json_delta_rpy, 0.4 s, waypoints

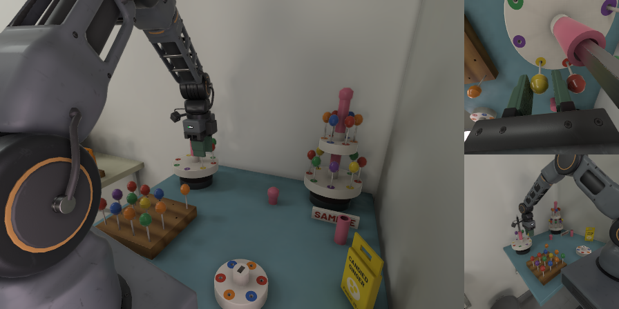R 537 184 139, 5 -2 -100, 98 17 5, 31. Base. Camera 20 -264 385, 78 52 -36, 55 -84 -1

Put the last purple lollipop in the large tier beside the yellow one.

{"arm": {"position": {"x": -5.1, "y": -1.1, "z": 34.9}}}
